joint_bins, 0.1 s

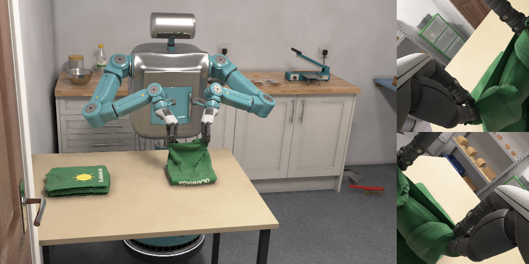R joints 60 28 -63 129 23 -94 59, 460 -47 142, 16 5 -99, 94 30 16, 0, tips 14 37 125, 22 49 125, 3 46 125. L joints 62 40 -63 133 29 -87 58, 461 96 141, 15 -5 -99, -93 32 -16, 0, tips 15 -37 125, 21 -50 126, 3 -46 125. Torso joints 275. Base. Camera 2229 -355 856, -91 22 -35, 21 98 5

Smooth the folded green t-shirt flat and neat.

132 127 132 124 132 129 125 0 128 128 128 128 128 128 128 128 128 132 127 131 124 130 130 125 0 128 128 128 128 128 128 128 128 128 128 128 128 128
